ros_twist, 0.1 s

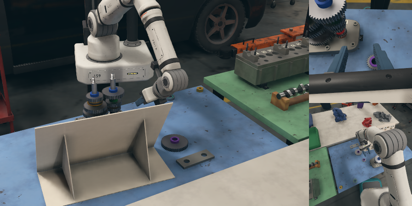R 508 110 141, -67 -33 -67, -45 89 0, 48. Base. Camera 1887 -135 902, -86 18 -48, 19 98 2

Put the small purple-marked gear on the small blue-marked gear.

twist: {linear: {x: -0.002, y: 0.109, z: -0.165}, angular: {x: 0.00, y: 0.00, z: 0.00}}
gripper: {position: 0.048}
cmd_vel: {linear: {x: 0.000, y: 0.000}, angular: {z: 0.00}}
